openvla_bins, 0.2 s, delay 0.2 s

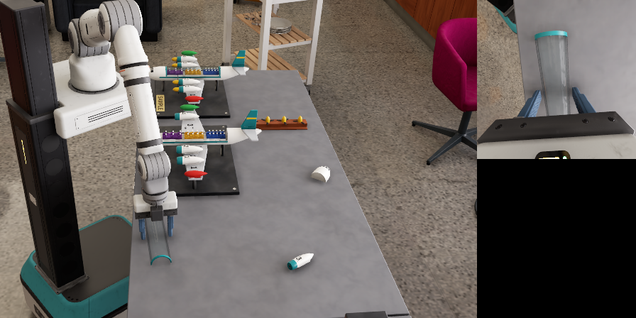R -224 201 1585, -5 83 56, 97 -9 21, 62. Base. Camera 1073, 5 -83 -55

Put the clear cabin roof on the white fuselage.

128 128 128 128 128 128 103 128 128 128
